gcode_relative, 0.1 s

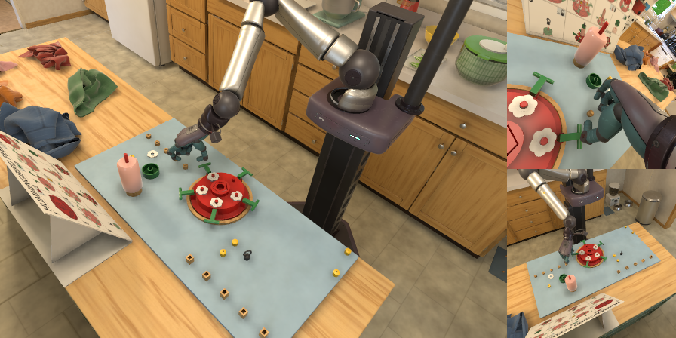R 474 -293 70, 1 2 -100, 69 -73 -1, 30, tips 16 16 107, 16 78 108, 6 43 74, -10 40 66, -21 39 60. Base. Camera 987 322 843, -58 -41 -71, -64 76 9

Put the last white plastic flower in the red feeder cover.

G91 G1 X3.8 Y-21.9 Z-1.9 A0.0 B0.2 C-3.9 S29.8
